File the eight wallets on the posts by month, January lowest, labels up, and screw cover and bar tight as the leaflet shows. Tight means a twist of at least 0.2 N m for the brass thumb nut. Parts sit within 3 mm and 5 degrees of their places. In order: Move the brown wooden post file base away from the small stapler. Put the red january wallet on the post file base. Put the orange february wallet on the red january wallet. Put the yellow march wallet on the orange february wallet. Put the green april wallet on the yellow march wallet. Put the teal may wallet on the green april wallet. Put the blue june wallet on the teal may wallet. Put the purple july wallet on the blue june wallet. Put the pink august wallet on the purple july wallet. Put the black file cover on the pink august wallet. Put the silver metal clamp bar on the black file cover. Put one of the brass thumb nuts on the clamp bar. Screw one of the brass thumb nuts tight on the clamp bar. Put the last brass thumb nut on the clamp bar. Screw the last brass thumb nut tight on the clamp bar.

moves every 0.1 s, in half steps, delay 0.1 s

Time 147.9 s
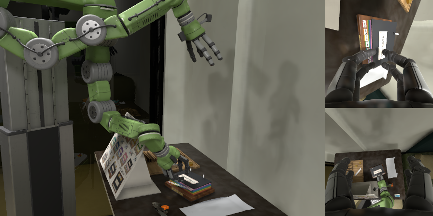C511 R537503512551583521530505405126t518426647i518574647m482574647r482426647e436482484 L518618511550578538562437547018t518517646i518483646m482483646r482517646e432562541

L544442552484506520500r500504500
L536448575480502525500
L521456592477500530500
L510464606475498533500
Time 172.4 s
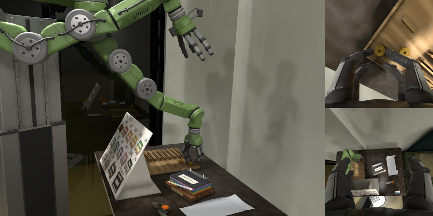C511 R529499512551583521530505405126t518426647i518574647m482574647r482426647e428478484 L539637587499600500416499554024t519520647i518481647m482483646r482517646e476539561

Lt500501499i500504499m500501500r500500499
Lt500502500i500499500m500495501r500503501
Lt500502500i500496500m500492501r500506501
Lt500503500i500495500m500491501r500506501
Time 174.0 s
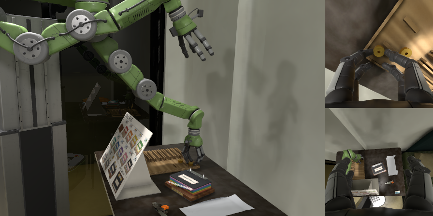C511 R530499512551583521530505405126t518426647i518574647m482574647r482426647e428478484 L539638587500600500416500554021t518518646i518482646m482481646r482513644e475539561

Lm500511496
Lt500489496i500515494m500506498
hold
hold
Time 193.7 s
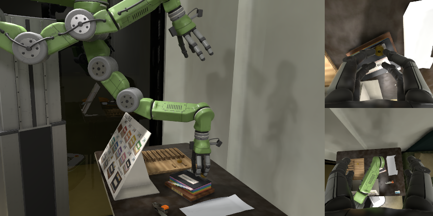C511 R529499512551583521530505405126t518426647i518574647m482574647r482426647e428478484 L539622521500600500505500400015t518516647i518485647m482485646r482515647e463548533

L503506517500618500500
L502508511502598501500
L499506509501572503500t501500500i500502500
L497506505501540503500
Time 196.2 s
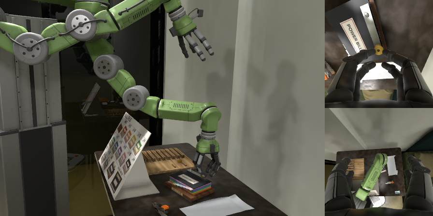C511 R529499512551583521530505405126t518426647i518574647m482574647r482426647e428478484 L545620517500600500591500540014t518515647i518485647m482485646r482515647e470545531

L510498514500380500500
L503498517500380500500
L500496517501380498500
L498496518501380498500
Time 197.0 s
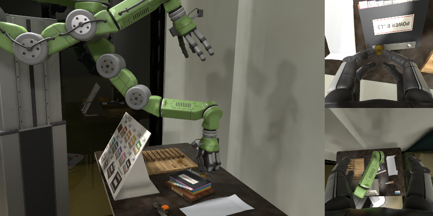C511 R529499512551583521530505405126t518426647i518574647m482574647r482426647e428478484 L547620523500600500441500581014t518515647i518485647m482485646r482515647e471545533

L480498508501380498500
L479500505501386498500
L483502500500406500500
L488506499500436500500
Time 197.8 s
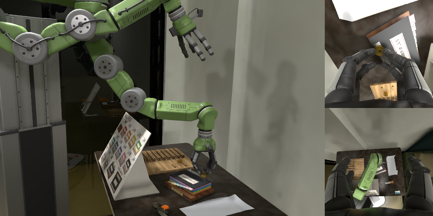C511 R529499512551583521530505405126t518426647i518574647m482574647r482426647e428478484 L543622525500600500400500493014t518515647i518485646m482485646r482515647e467547535

L513508495500620500500
L513506492501622498500
L509506487501624498500
L506506485501624498500
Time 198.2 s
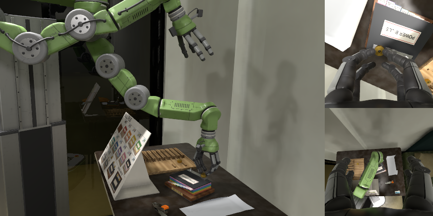C511 R529499512551583521530505405126t518426647i518574647m482574647r482426647e428478484 L546622524500600499428500569014t519515646i518485646m482485646r482515647e471545534

L504506483501622498500
L500506483501622498500
L495506482500622500500i500501500
L491506484500622500500
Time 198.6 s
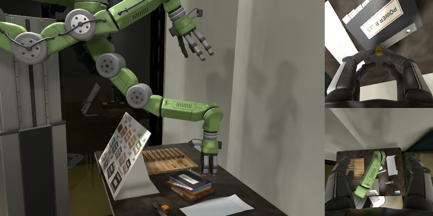C511 R529499512551583521530505405126t518426647i518574647m482574647r482426647e428478484 L547622520500600500509500600014t519514646i518484647m482485646r482515647e473543532

L489506485498624499500t499501501i500502500
L485506487498624499500t499502501
L481506489499622497500
L480506494499622497500i500503500
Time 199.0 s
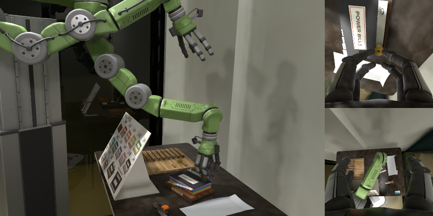C511 R529499512551583521530505405126t518426647i518574647m482574647r482426647e428478484 L546622517499600500583501556015t518514646i518483647m482485646r482515647e472543531

L478506500500624500500i500504500
L479506502500624500500t500502501e482514505
L480506508500624500500e481514506
L482506512500622500500i500505499e484510506
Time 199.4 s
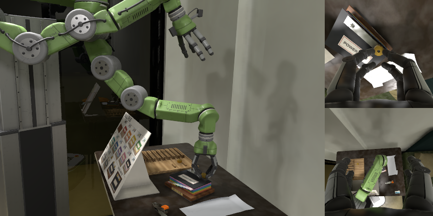C511 R529499512551583521530505405126t518426647i518574647m482574647r482426647e428478484 L542622516500600500595500470016t518515647i518483647m482485646r482515647e467546531

L485508514499622502500e488506506
L489506516499622502500
L492506519499624502500
L495508518500624500500i500505500
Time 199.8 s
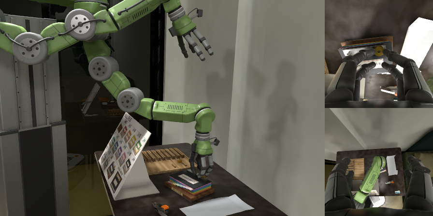C511 R529499512551583521530505405126t518426647i518574647m482574647r482426647e428478484 L539622519500600501538500407016t518516647i518484647m482485646r482515647e464548533

L500506517500622500500
L503506517499618502500
L504508512501600503500t500499500i500504499
L503508507501572503500i500503499
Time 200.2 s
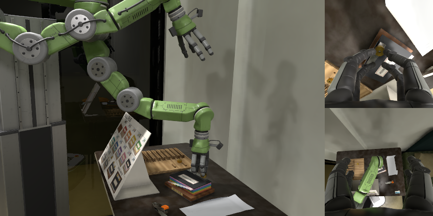C511 R529499512551583521530505405126t518426647i518574647m482574647r482426647e428478484 L539622523501600500452500412015t518517647i518486647m482485646r482515647e463547534

L501508503502540501500t501498500
hold
hold
L496508499499502502500t500497499i500502499
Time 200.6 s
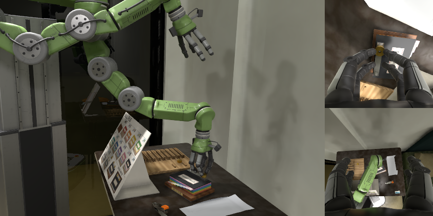C511 R529499512551583521530505405126t518426647i518574647m482574647r482426647e428478484 L540622524501600500426501432015t519516647i518486647m482485646r482515647e464546534

hold
hold
L492496497502476501500
L490488493502448501500t500501500i500499500m500497500r500504500
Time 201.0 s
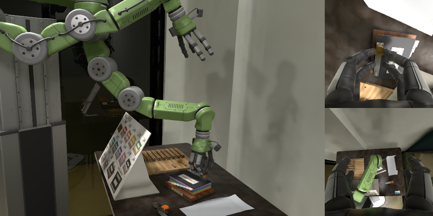C511 R529499512551583521530505405126t518426647i518574647m482574647r482426647e428478484 L540622524501600499426500433014t518516647i518485646m482485646r482515647e464546534

L491490489502418501500t500508500i500492500m500491500r500509500
L491494484500394500500i500490500
L492496483500384500500
L495496482500380500500
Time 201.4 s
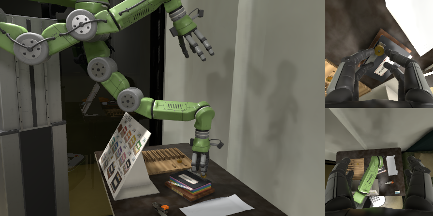C511 R530499512551583521530505405126t518426647i518574647m482574647r482426647e428478484 L539621522500600500474500403025t518521647i518480646m482479646r482521647e463547534

L501496484500380500500t500501500
L506498485500380500500
L510498485500380500500
L512498486500380500500
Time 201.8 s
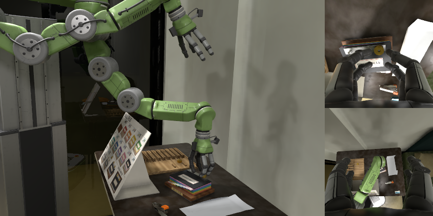C511 R529499512551583521530505405126t518426647i518574647m482574647r482426647e428478484 L539621518500600500559500419031t518523647i518476646m482476647r482523647e464547532

L513498492500380500500
L512498496500380500500
L514496500500380500500
L515496503501380498500
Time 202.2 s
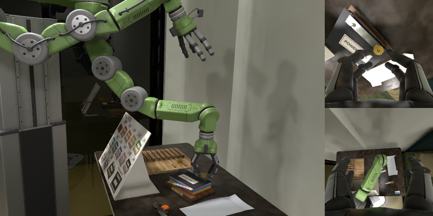C511 R530499512551583521530505405126t518426647i518574647m482574647r482426647e428478484 L543621516499600500600501495032t518524647i518476646m482476647r482524647e468546531

L513498509501380498500
L511498512500382500500
L510496514500380500500
L504498515500380500500
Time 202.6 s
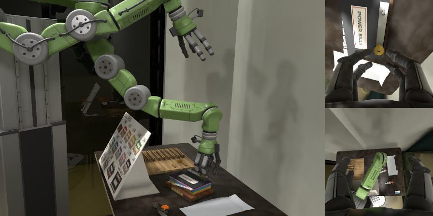C511 R529499512551583521530505405126t518426647i518574647m482574647r482426647e428478484 L546621518500600500567500574032t518524647i518476646m482476647r482524647e471544531

L500498517501380498500
L498496518501380498500
L492498519500382500500
L489498516500382500500
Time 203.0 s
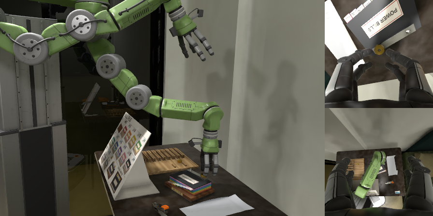C511 R529499512551583521530505405126t518426647i518574647m482574647r482426647e428478484 L547621521500600500484500599032t518524647i518476646m482476647r482524647e472544533

L485502514500380500500
L485506511500380500500
L482508509500380500500
L479510505501384498500
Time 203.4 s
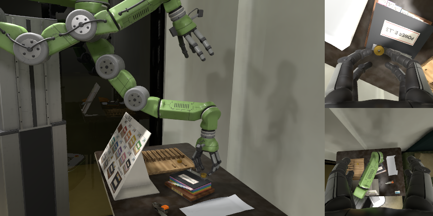C511 R529499512551583521530505405126t518426647i518574647m482574647r482426647e428478484 L545622524499600500413499550032t518524647i518476646m482476647r482524647e470546534

L482510502501402498500
L487508498498426499500
L491502499498460499500
hold
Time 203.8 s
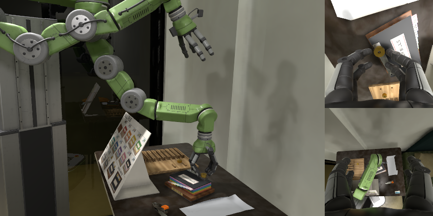C511 R529499512551583521530505405126t518426647i518574647m482574647r482426647e428478484 L542624525500600500402500480032t518524647i518476646m482476647r482524647e466548535

hold
L498498499500500500500
hold
hold
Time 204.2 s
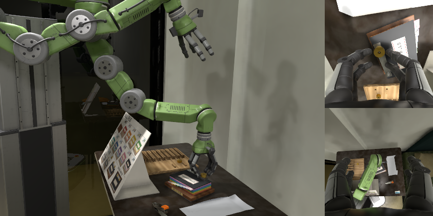C511 R529499512551583521530505405126t518426647i518574647m482574647r482426647e428478484 L542624525500600500403500474032t518524647i518476646m482476647r482524647e466549535

L494498501500498500500
L494498501500496500500t500497500i500502500m500503500r500497500
Lt500495500i500504500m500505500r500495500
Lt500495500
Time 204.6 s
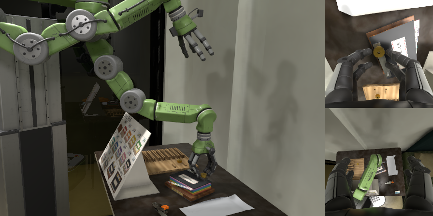C511 R529499512551583521530505405126t518426647i518574647m482574647r482426647e428478484 L542624525500600500404500472031t518523647i518476646m482477647r482523647e466549535

Lt500495500i500504500m500505500r500495500
Lt500499500i500504500
Lt500499500i500500501m500501500r500499500
Lt500493497i500508497m500508497r500492497
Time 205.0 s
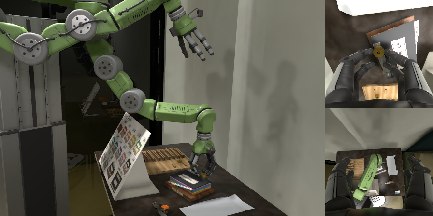C511 R529499512551583521530505405126t518426647i518574647m482574647r482426647e428478484 L542624525500600500404500472023t518519647i518480646m482482647r482517647e466549535

Lt500487495i500516494m500516494r500484494
Lt500484493i500521491m500520491r500480491
Lt500483493i500522490m500516492r500484492
L499496502501502498500t500482493i500524490m500513494r500487494
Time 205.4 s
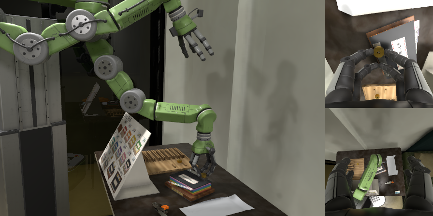C511 R529499512551583521530505405126t518426647i518574647m482574647r482426647e428478484 L542624525500600500404500472020t518517646i518482646m482494642r482506642e466549535

L502496501501520498500
L506496502500544500500
L509496501500572500500
L513496499500594500500
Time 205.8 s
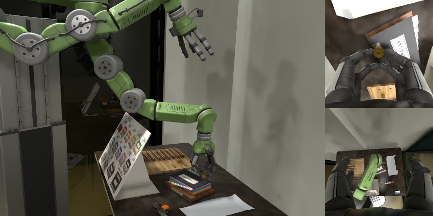C511 R529499512551583521530505405126t518426647i518574647m482574647r482426647e428478484 L542624525500600500401500488019t518517646i518482646m482494642r482505642e466548535

L513498495500604500500
L513496492500606500500
L510496490498604499500
L508496488498604499500
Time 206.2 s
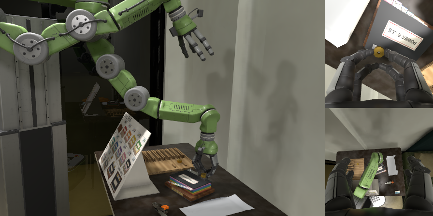C511 R529499512551583521530505405126t518426647i518574647m482574647r482426647e428478484 L545624524499600500418499558019t518517646i518482646m482494642r482505642e470546534

L505496486500604500500
L503496485500604500500
L499496484500604500500
L496496485500606500500
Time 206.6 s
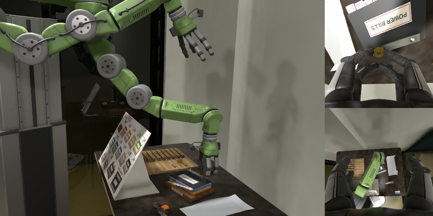C511 R530499512551583521530505405126t518426647i518574647m482574647r482426647e428478484 L547624522499600500482500598019t518517646i518482646m482494642r482505642e473544533

L491496484500604500500
L489496485498604499500
L486496488498604499500
L485496490500604500500
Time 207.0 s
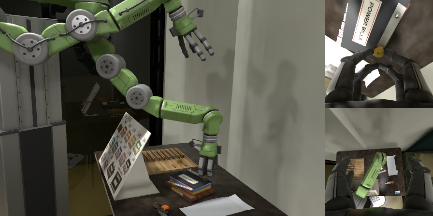C511 R530499512551583521530505405126t518426647i518574647m482574647r482426647e428478484 L547624518500600500556500583019t518517646i518482646m482494642r482505642e472544531

L483498493500604500500
L482496495500606500500
L480496498500606500500
L480498501500604500500
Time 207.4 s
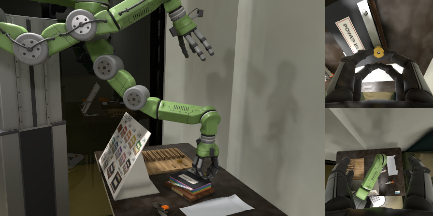C511 R529499512551583521530505405126t518426647i518574647m482574647r482426647e428478484 L544624516500600500598500519019t518517646i518482646m482494642r482505642e469545531

L481496506500604500500
L483496508500602500500
L486498510501586498500
L490496508501564498500
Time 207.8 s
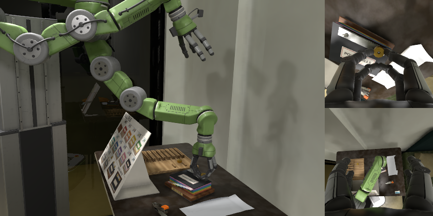C511 R529499512551583521530505405126t518426647i518574647m482574647r482426647e428478484 L541624517500600500584500446020t519517647i518482646m482494642r482505642e466546532

L494496505500536500500
hold
hold
hold
